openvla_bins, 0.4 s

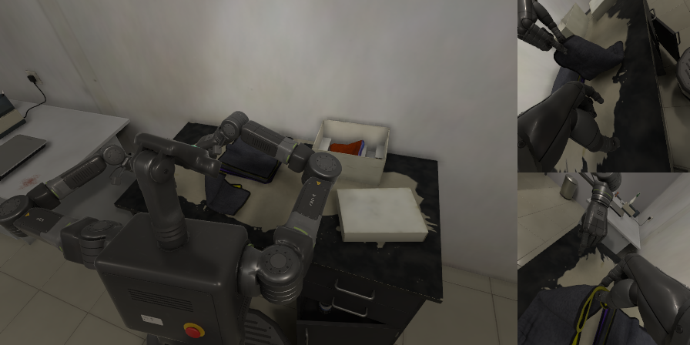R -183 -34 1067, -3 67 74, -95 -26 20, 0, tips 15 38 125, 16 56 127, 6 44 65, -10 43 57, -21 42 52. L -366 57 1121, 11 64 76, -99 17 0, 48, tips 15 -4 124, 15 -90 125, 6 -44 74, -10 -40 66, -22 -39 59. Base. Camera 870, -10 -71 -70

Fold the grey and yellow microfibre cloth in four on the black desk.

125 125 126 127 130 128 1 128 128 128 128 128 128 128 128 128 128 128 128 128 128 128 126 127 127 128 128 128 127 128 128 128 128 128 128 128 128 128 128 128 128 128 128 128 128 128 128
